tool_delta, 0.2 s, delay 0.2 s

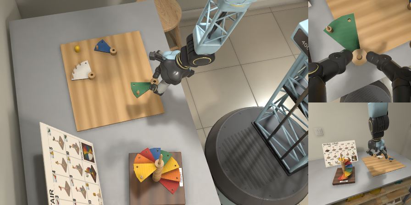R 78 1201 734, -43 89 12, 20 -4 98, 22, tips 0 -24 175, 30 95 176, 0 21 178, -30 95 176. Camera 1433, 5 88 47, 100 -6 0

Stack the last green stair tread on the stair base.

R484402437515501470486t500513496i500500500m500480492r500501500
